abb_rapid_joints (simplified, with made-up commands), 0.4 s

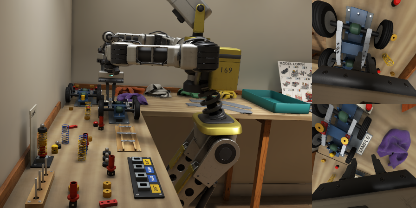R joints 112 74 -111 88 -84 90 -124, 430 -460 151, 0 0 -100, -68 -73 0, 44. L joints 87 -16 -92 67 -92 88 -2, 387 -159 91, 0 0 -100, 100 9 0, 13. Torso joints 372. Base. Camera 291 1311 384, -8 -98 -21, -100 6 7
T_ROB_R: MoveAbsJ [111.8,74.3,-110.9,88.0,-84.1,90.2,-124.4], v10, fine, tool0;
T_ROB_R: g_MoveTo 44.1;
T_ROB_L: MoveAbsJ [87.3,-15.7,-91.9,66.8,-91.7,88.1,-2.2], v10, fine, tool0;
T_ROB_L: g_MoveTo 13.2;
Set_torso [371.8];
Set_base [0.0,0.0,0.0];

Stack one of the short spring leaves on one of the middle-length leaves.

T_ROB_R: MoveAbsJ [111.8,74.3,-110.9,87.9,-84.0,90.2,-124.4], v10, fine, tool0;
T_ROB_L: MoveAbsJ [85.8,-15.8,-93.3,66.4,-92.7,86.7,-2.4], v40, fine, tool0;
T_ROB_L: g_MoveTo 0.2;
